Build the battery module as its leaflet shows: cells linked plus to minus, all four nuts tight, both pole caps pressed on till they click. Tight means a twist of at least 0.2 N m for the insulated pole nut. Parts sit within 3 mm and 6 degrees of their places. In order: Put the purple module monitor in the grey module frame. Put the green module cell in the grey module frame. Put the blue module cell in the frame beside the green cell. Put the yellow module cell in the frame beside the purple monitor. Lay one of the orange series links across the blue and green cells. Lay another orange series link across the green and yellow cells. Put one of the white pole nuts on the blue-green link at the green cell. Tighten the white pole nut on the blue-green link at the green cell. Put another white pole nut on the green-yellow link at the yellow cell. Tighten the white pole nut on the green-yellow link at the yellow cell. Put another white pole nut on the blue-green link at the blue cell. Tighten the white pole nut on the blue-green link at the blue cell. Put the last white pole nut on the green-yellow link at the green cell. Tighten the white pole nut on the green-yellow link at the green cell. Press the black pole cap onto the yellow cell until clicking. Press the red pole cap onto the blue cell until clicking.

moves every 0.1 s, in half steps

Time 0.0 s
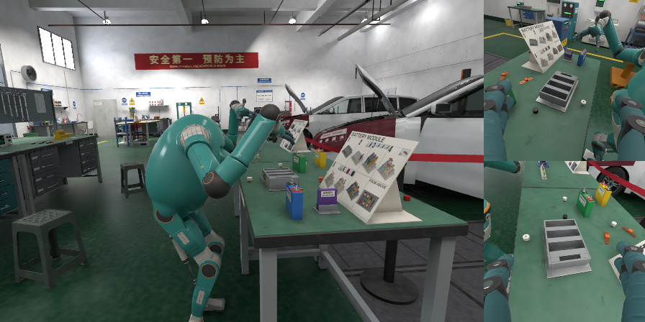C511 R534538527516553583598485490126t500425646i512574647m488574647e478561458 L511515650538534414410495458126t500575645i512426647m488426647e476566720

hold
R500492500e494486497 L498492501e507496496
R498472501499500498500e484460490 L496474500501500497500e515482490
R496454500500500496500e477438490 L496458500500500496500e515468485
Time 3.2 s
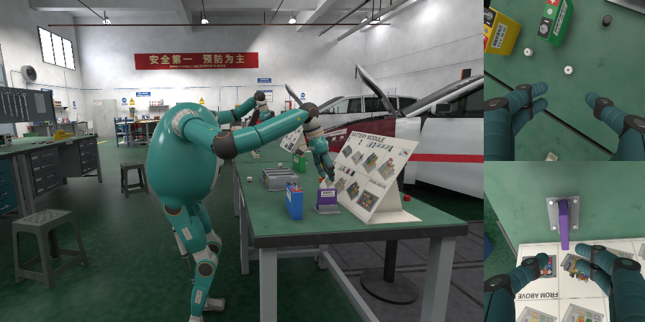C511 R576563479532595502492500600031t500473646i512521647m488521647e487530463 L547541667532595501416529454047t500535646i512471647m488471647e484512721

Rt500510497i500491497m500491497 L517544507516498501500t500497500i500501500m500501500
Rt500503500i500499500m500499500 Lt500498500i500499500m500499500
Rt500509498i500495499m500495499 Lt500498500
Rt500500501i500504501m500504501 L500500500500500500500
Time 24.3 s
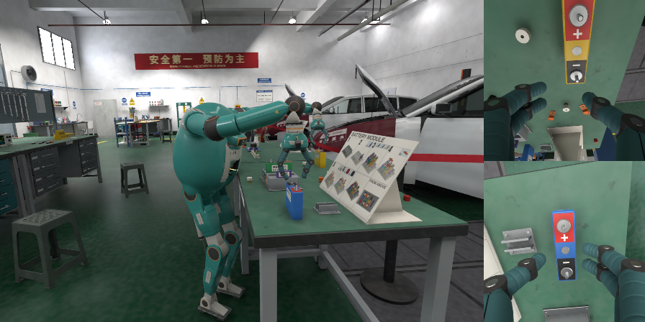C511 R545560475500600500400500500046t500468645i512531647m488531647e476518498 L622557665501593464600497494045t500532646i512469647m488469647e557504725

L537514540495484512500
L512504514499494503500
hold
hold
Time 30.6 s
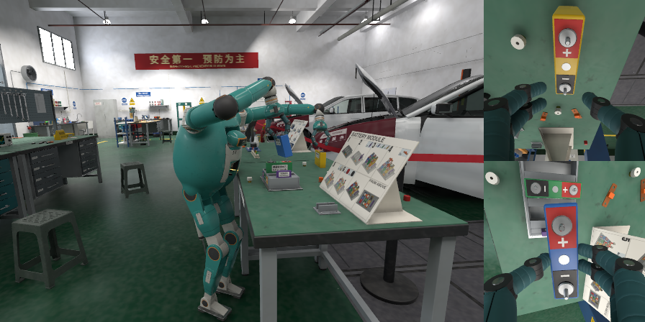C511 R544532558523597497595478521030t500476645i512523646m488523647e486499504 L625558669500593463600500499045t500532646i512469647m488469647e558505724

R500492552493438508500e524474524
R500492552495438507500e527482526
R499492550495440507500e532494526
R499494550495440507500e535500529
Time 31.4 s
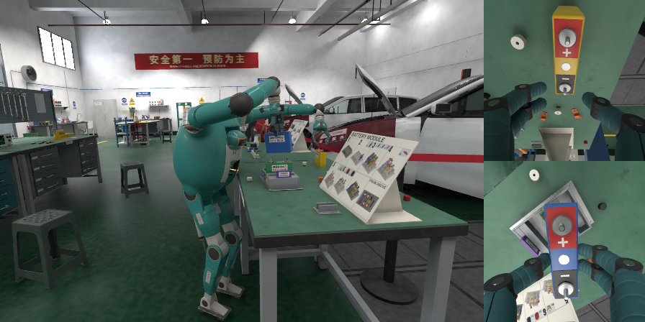C511 R544531581510599507539490591030t500476645i512523646m488523647e500496516 L625558669500593463600499499045t500532646i512469647m488469647e558505724

R499510550501440502500e526498527
R500530547501444502500e527522526
R501558540501450502500e525542521
R500584525503468501500e513552507
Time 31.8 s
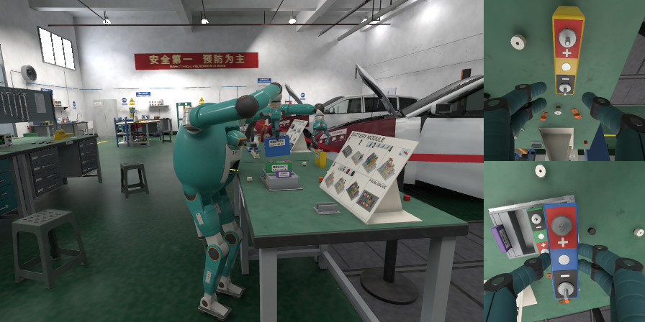C511 R544540591504599511497490599030t500476645i512523646m488523647e505500522 L625558669500593463600500499045t500532646i512469647m488469647e558505724

R499590507e502554495
R499556498e499534494
R498512501500500500500e499508498
Re498496501
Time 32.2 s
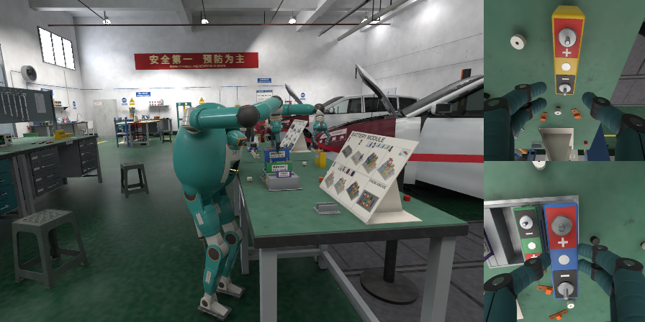C511 R544553592503599511492489599030t500476645i512523646m488523647e506508521 L625558669500593463600500499045t500532646i512469647m488469647e558505724

hold
R499498498
R500504496504500503500
R498506496507498505500
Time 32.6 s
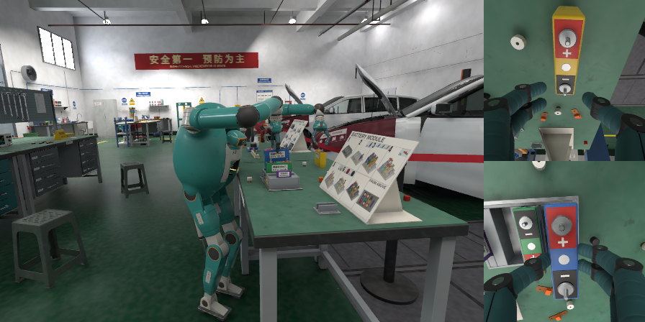C511 R544554592502599512492488599030t500476645i512523646m488523647e505509521 L625559669500593463600500499045t500532646i512469647m488469647e558505724

R499506498506498503500
R500502500
R496498497
R493496495
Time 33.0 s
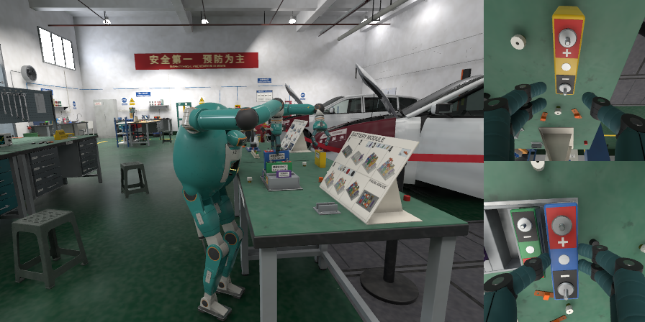C511 R543556592500599515492485599030t500476645i512523646m488523647e505511520 L625558669500593463600500499045t500532646i512469647m488469647e558505724

R495500496
R500504500498500501500
R504514512488500504500
R507526521481500508500
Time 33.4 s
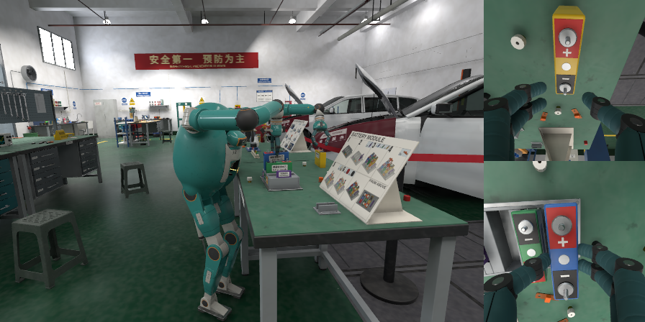C511 R543558592499599511492489599030t500476645i512523646m488523647e506512522 L625558669500593463600500499045t500532646i512469647m488469647e558505724

R506538520483498507500
R504542512490500503500
R500532504496500500500
R498516501
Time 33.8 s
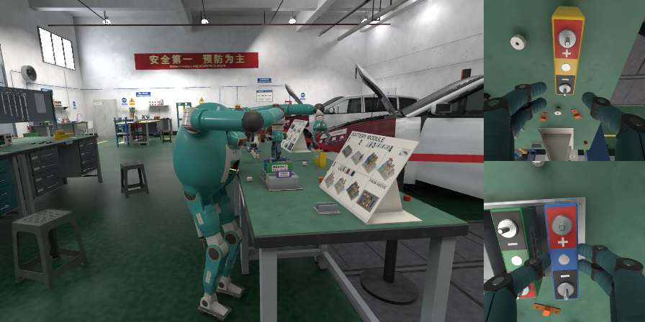C511 R544568595496600502492498600030t500476645i512523646m488523647e510515528 L625558669500593463600500499045t500532646i512469647m488469647e558505724

R500504500
hold
R500496500
Rt500521492m500482494
R500502500t500516495i500487497m500486496
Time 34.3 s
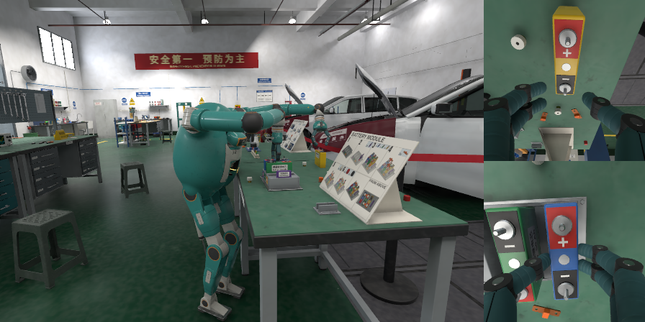C511 R544569595496600502491498600030t500476645i512523646m488523647e510515528 L625558669500593463600500499045t500532646i512469647m488469647e558505724

R500500500t500506499i500496499m500495499
Rt500499500i500501500m500501500
Rt500498500i500502500m500502500
Rt500497500i500503500m500503500
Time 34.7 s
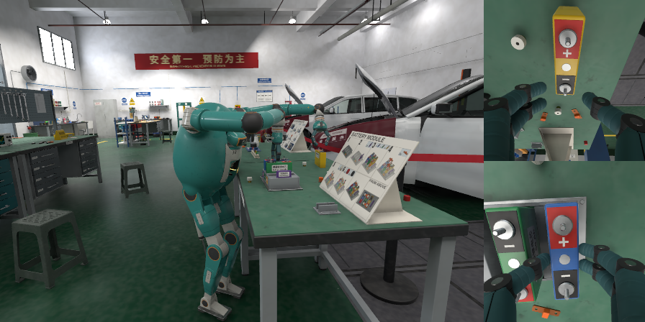C511 R544569595496600502491497600035t500474645i512526647m488526647e510515528 L625559669500593463600500499045t500532646i512469647m488469647e558505724

Rt500497500
R499492498m500502500
R494458489499500498500i500501500e497468490
R490426476497500495500t500504500i500496500m500496499
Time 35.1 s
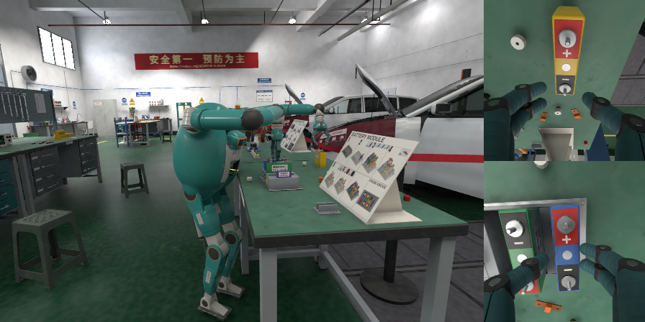C511 R543563593498600502491498600039t500471645i512527647m488528647e510512527 L625559669500593463600500499045t500532646i512469647m488469647e558505724

R476436445494500489500t500505499i500495499m500494499
R461462417494500485500t500503500i500496500m500496500
R456478403492500481500t500505499i500495499m500495499
R458478402492500481500t500500501i500500501m500501500
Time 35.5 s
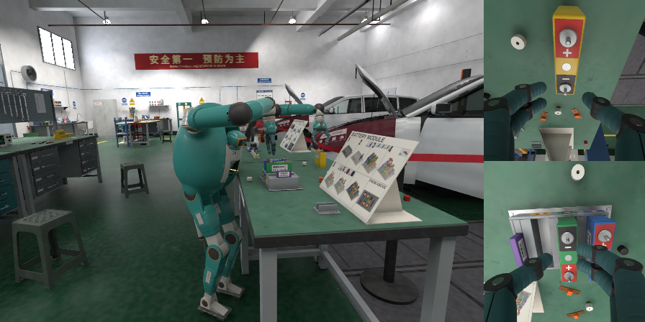C511 R536554575510599497492504600028t500477645i512522646m488522646e498506513 L625558669500593463600500499045t500532646i512469647m488469647e558505724

R459478404491500482500i500501500m500501500
R459480404491500482500
R459480404492500484500t500499500
R459480404491502487500e384476450
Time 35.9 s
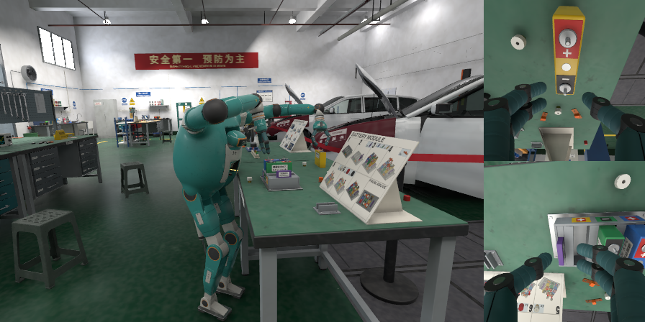C511 R527549553524597491493511599031t500475646i512524647m488524647e475503498 L625558669500593463600500499045t500532646i512469647m488469647e558505724

R459482404492502489500
R459484404491500491500
R458486402491500496500
R460486401493500499500
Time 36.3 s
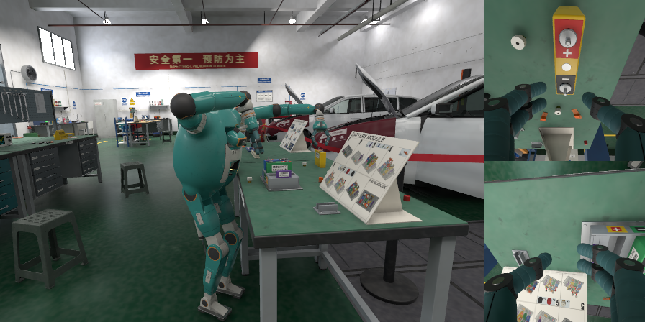C511 R518546532529595486494517598031t500475646i512524647m488524647e448497491 L625558669500593463600500499045t500532646i512469647m488469647e558505724

R461488403492502502500
R461490403491502505500
R462492402492502506500
R461492401493502508500
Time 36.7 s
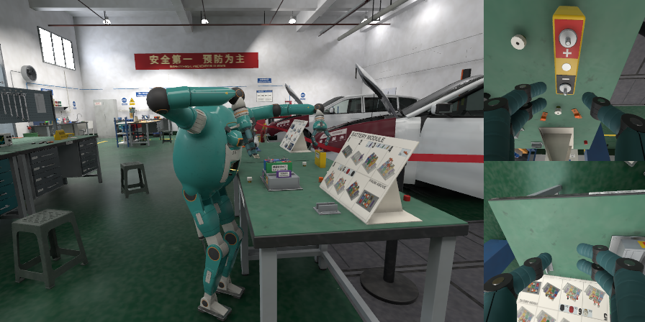C511 R509544510525595480494522597031t500475646i512524647m488524647e426491494 L625558669500593463600500499045t500532646i512469647m488469647e558505724

R461492401493502508500
R461494403493502508500
R462504407493502508500
R467512416492502506500
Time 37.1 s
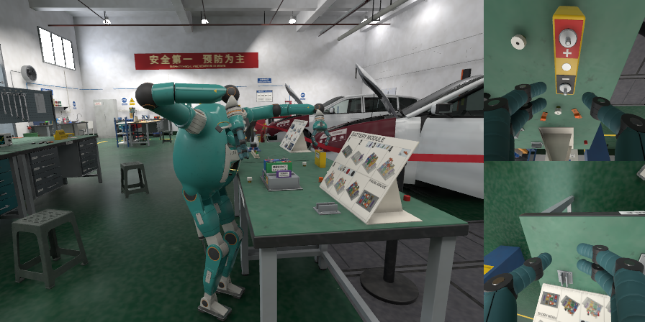C511 R500544489519595476494526596032t500475646i512524647m488524647e415487499 L625558669500593463600500499045t500532646i512469647m488469647e558505724

R480510449
R493502483
hold
R501500502
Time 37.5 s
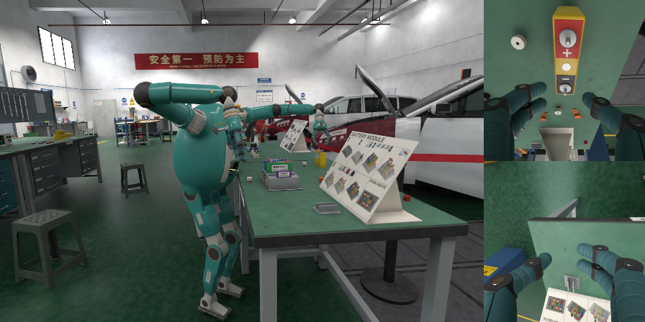C511 R499545484518595474494528596032t500475646i512524647m488524647e413486500 L625558669500593463600500499045t500532646i512469647m488469647e558505724

hold
hold
L502502517498498501500
L503504532498496501500
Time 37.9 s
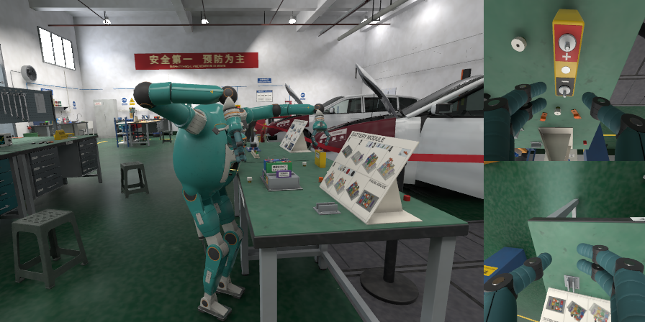C511 R499545484518595474494528596032t500475646i512524647m488524647e413486500 L625559671500593462600500500045t500532646i512469647m488469647e558505724

L503504523
L501502506
hold
hold
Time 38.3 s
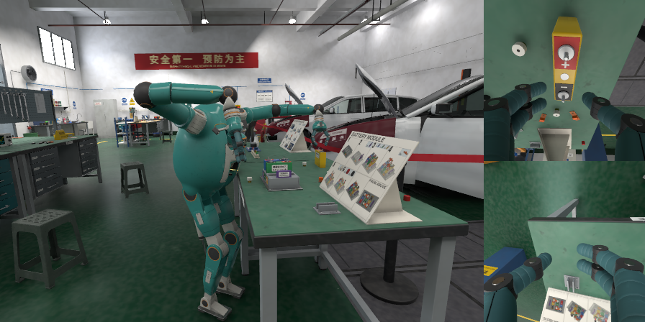C511 R499545484518595474494528596032t500475646i512524647m488524647e413486500 L625559673500592462600500500045t500532646i512469647m488469647e557505725

L500522500
L499544503503500501500
L500548500
L499538498t500496500i500505500m500505500
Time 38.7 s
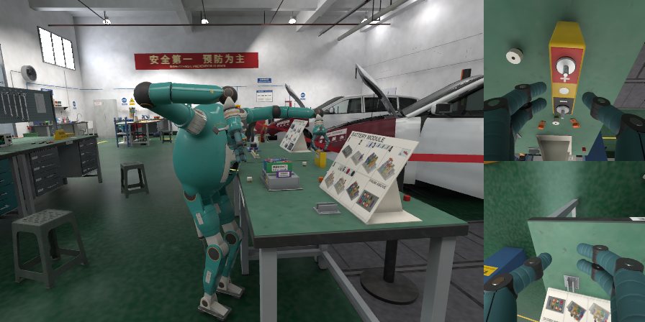C511 R499545484518595474494528596032t500475646i512524647m488524647e413486500 L625567673500593463600500500045t500532646i512469647m488469647e558507725

L500530500t500490500i500506500m500506500
L500520500t500493500
L500510500t500495500i500506500m500506500
Lt500499500i500502500m500502500
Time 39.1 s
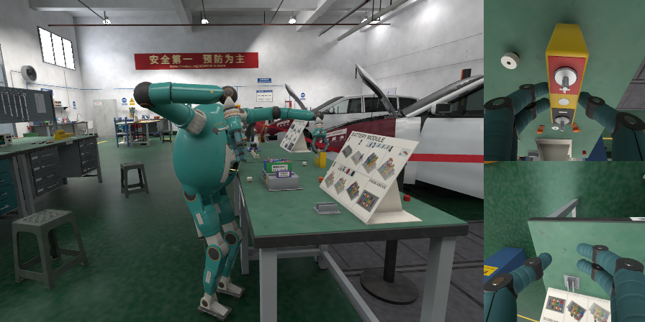C511 R499545484519595474494528596032t500475646i512524647m488524647e413486500 L625571673500593463600500500033t500525646i512475647m488475647e558509725

Lt500489497i500508498m500508498
Lt500480492i500515495m500515495
Lt500475489i500518493m500518493
L500496500t500478491i500517494m500517494
L500472500t500478491i500517494m500517494
L500442500
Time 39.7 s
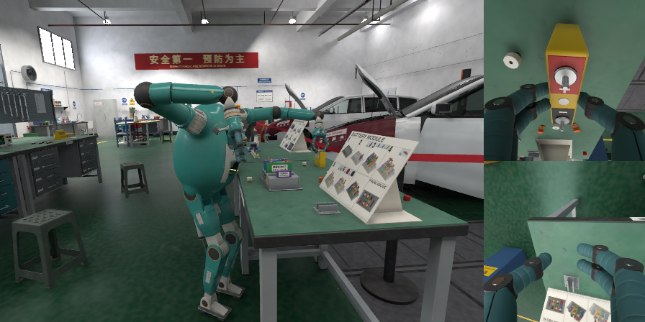C511 R499545484518595474494528596032t500475646i512524647m488524647e413486500 L625568673499593464600501500030t500523645i512476646m488476647e558509725

L502420499
L498420501
L498448501
hold
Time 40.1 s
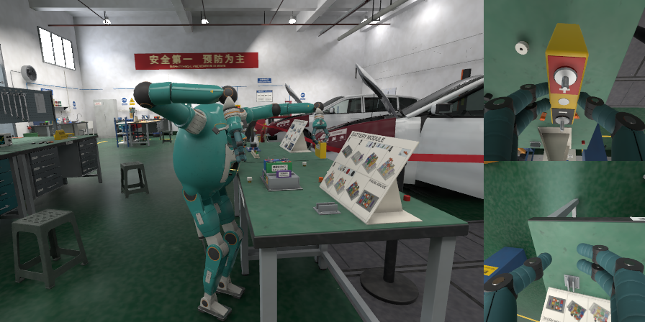C511 R499545484519595474494528596032t500475646i512524647m488524647e413486500 L625556673500593463600500500030t500523645i512476646m488476646e557504725

hold
hold
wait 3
L497494499
hold
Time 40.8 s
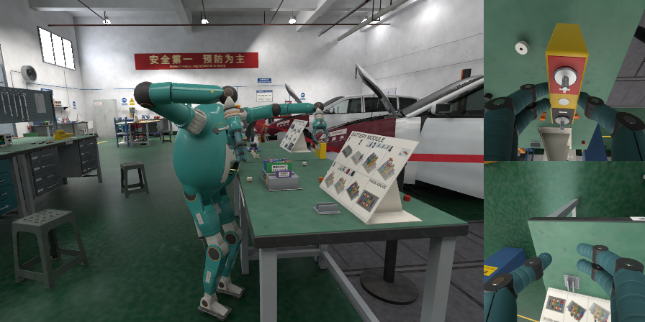C511 R499545484518595474494528596032t500475646i512524647m488524647e413486500 L625556673500593463600501500030t500523645i512476646m488476646e557504725

hold
hold
B500500497
B499500487
B499499472
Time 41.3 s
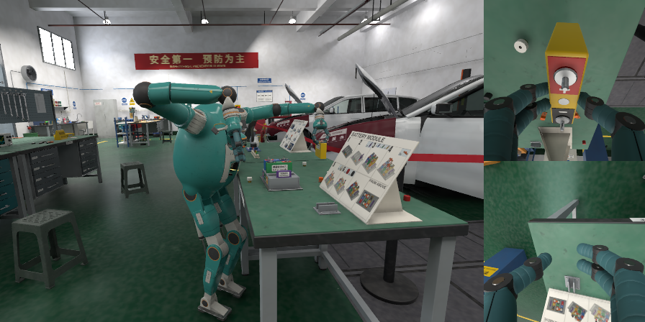C511 R497545484518595474496528596032t500475646i512524647m488524647e411486501 L626556671499593463600501499030t500523645i512476646m488476647e559504724

B498499458
B498499446
B498498438
B497498433
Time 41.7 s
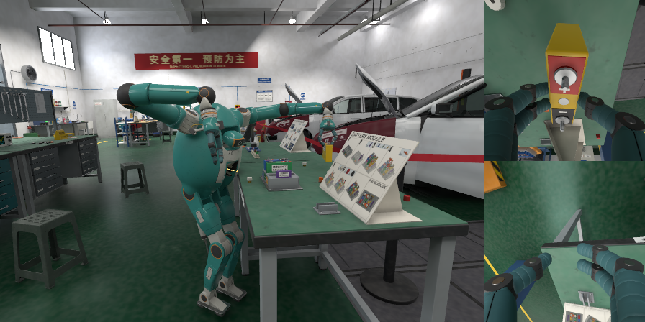C511 R472545479514595471511528595032t500475646i512524647m488524647e390486509 L629556644493593464599501483030t500523645i512476646m488476646e571504707

R497502499501500502500 B497499429
B497499429
B497498432
R500500500 B497498439
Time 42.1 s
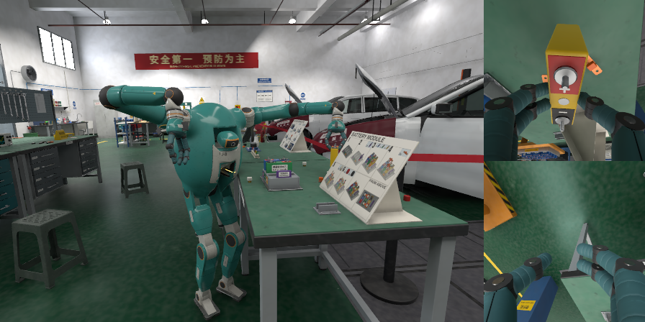C511 R438545480507595469531527591032t500475646i512524647m488524647e365486526 L627556606486593466593501462030t500523645i512476646m488476646e584504680

B498499449
B499499461
B499500474
B499500488
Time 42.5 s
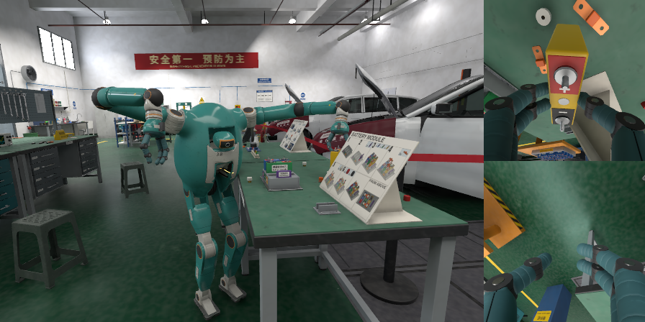C511 R419545483503595469542527587032t500475646i512524647m488524647e352486539 L622556585481593468587501451030t500523645i512476646m488476646e589504664

hold
hold
hold
hold
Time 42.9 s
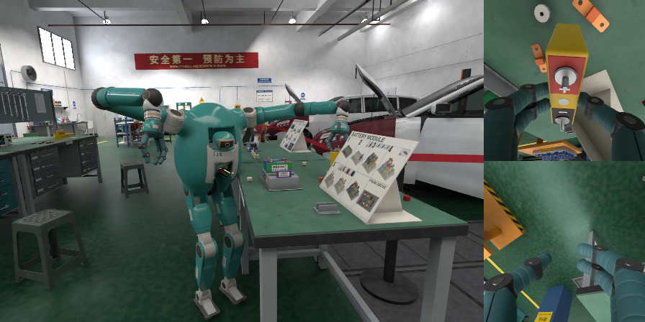C511 R418545484502595469542527586032t500475646i512524647m488524647e352486539 L622556585481593468587500451030t500523645i512476646m488476646e589504664

hold
hold
L499446503
L498402501499502498500
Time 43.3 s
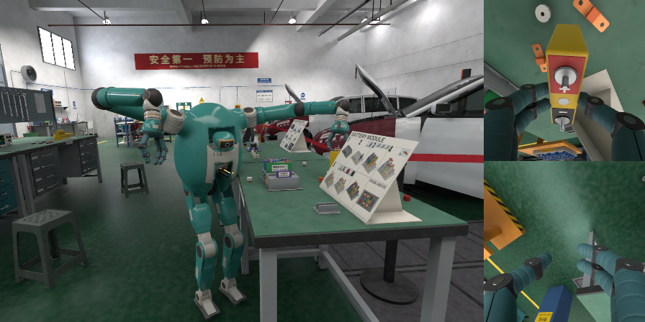C511 R419545484502595469542527586032t500475646i512524647m488524647e352486539 L622553585481593468587501451030t500523645i512476646m488476646e589503663

L487390498497516490500
L473412496498534483500
L466438495495546478500
L463464494493552474500
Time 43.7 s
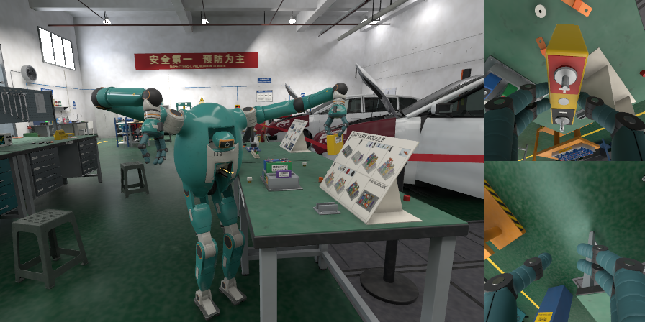C511 R418545483502595469542527586032t500475646i512524647m488524647e352486539 L617534584485594470573490433030t500523645i512476646m488476646e588497663

L461484494495554473500
L461490494497556472500
L460494492497556472500
L460498492498556474500
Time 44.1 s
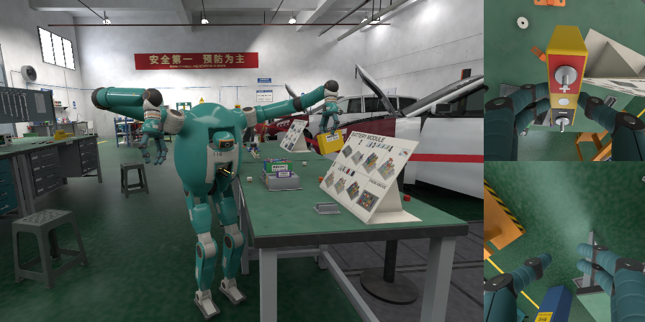C511 R418545484502595469542527586032t500475646i512524647m488524647e352486539 L609533582493596472536477409030t500523645i512476646m488476646e587496665

L459500495499556476500
L458500493499556476500
L461498494500556475500
L461500494502556474500e499494498
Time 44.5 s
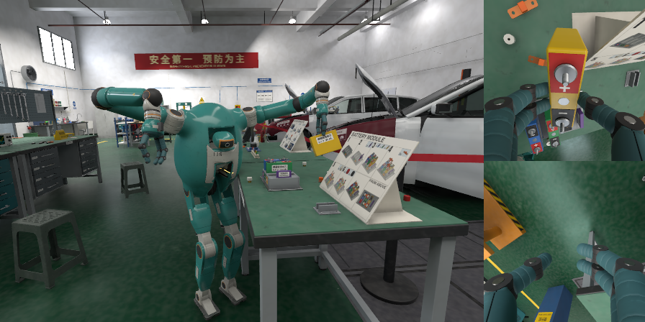C511 R418545484502595469542527586032t500475646i512524647m488524647e352486539 L600534580499597475490475404030t500523645i512476647m488476646e587496666

L460500492503558476500e499492494
L460500492503556476500
L461502494504556478500t500477491i500519494m500518495
L461504494506556477500
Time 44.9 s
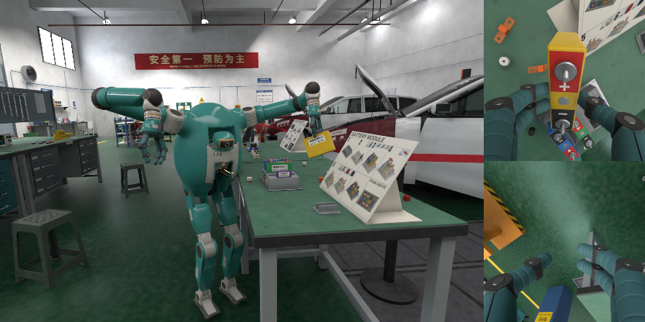C511 R418545483502595469542527586032t500475646i512524647m488524647e352486539 L592536578506597478446484417030t500523645i512476647m488476646e587495664

L461502494506556477500
L461502494509556477500
L461502494509556477500t500478492i500518494m500517495
L460504492509556479500t500479492
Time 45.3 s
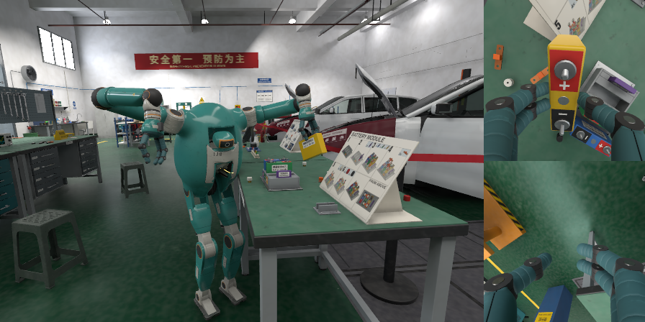C511 R418545483502595469542527586032t500475646i512524647m488524647e352486539 L583538576514597480415501448030t500523645i512476647m488476646e588496660

L460504492511556478500i500517494m500516495
L461506494513558477500t500480492i500516494e500498470
L461504494514556479500m500515496e499496469
L460506492515556481500t500481493e499498464
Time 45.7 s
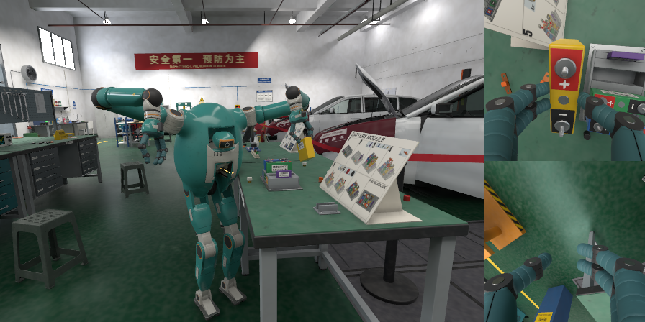C511 R418545483502595469542527586032t500475646i512524647m488524647e352486539 L575540574521596483402520490030t500523645i512476647m488476646e588497653

L460506492515556481500i500515495e498500462
L461506494518556482500m500514496e497502461
L461506494518556482500e495500460
L460508492519554481500e495500455
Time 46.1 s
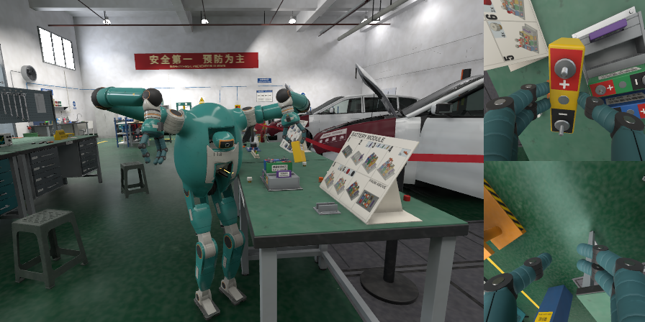C511 R418545483502595469542528586032t500475646i512524647m488524647e351486539 L567543572528595486411531535030t500524645i512476647m488476647e588497645

L458510493520554483500t500482493i500514495e493500452
L460510492520554483500e491502453
L461508494522556482500e488488455
L461508494523554483500e483476455
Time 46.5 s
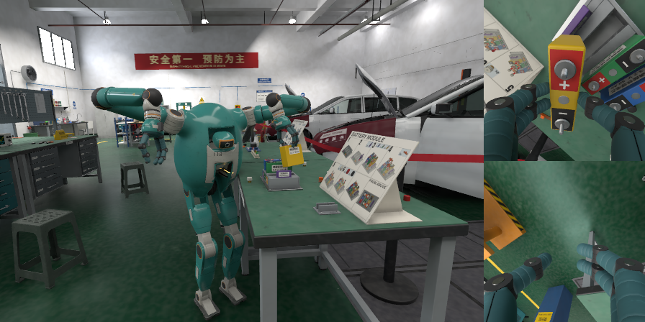C511 R418545483502595469542528586032t500475646i512524647m488524647e351486539 L558546570535593488439532572031t500524645i512476647m488476647e586497634

L461510494526554484500e478468453
L460512492526554484500e477470451
L460520492524552485500e476484449
L463528494525546487500e474484450
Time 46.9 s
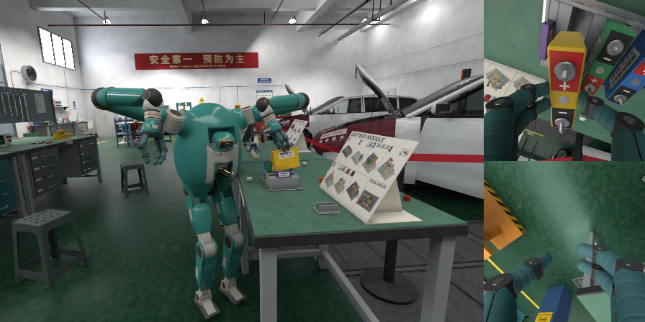C511 R418545483502595469542527586032t500475646i512524647m488524647e352486539 L549551569541591491477520595031t500524645i512476647m488476647e581492623

L478514496514528493500e481480472
L493502499e491490491
L498496501500500500500e497496499
Le501498502
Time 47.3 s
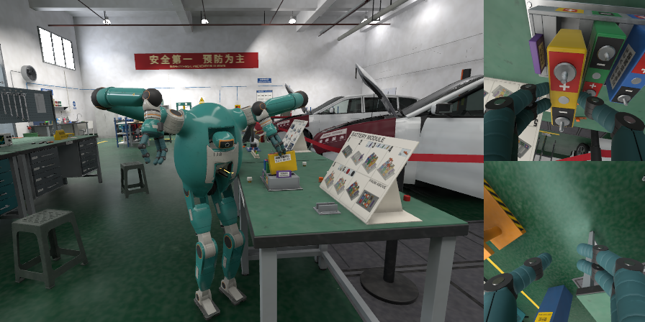C511 R418545484502595469542527586032t500475646i512524647m488524647e352486539 L547554568543590492490514599031t500524645i512476647m488476647e578490619

L498494501
hold
L498492501
L496490497492504506500
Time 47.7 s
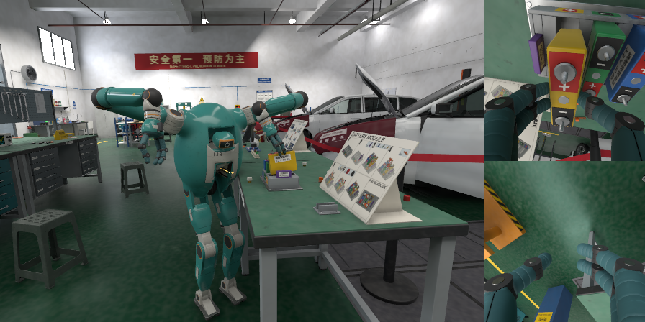C511 R418545483502595469542527586032t500475646i512524647m488524647e352486539 L547554568543590492490514599031t500524645i512476647m488476647e579490619

L493488495486506512500
L495490498489504510500
hold
hold
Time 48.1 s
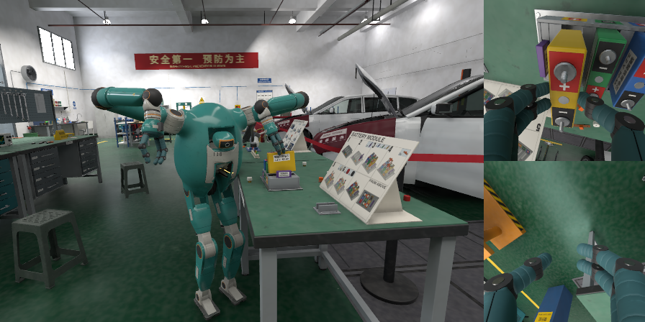C511 R418545484502595469542527586032t500475646i512524647m488524647e352486539 L546553567537592485492520598031t500524645i512476647m488476647e581491624

hold
L497498499496500502500
L499502498496502505500
L499504498
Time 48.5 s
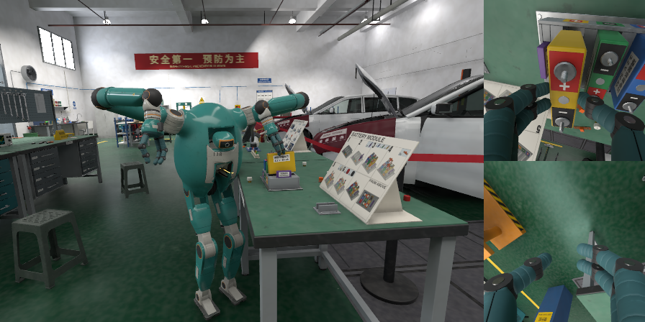C511 R418545483502595469542527586032t500475646i512524647m488524647e352486539 L546554567535592483492521597031t500524645i512476647m488476647e581492625

L497504499
L495500503
L492498506
L494498505
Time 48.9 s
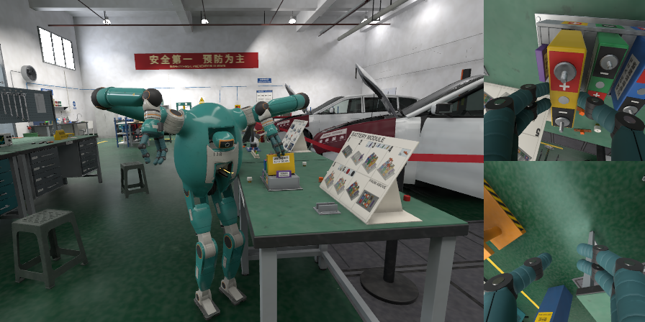C511 R418545483502595469542527586032t500475646i512524647m488524647e352486539 L545555567535592483492521597031t500524645i512476647m488476647e582492625

L498504501501500502500
L503514489510500506500
L508524480516500510500
L509536482515500508500
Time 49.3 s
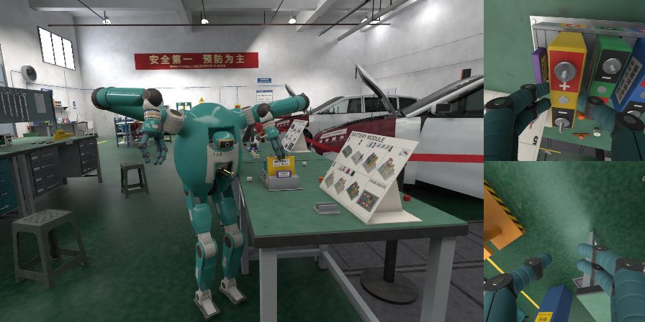C511 R418545484502595469542527586032t500475646i512524647m488524647e352486539 L546560565531595490491514599031t500524645i512476647m488476647e581495623

L504542491510500506500
L500532496
L499516498
hold
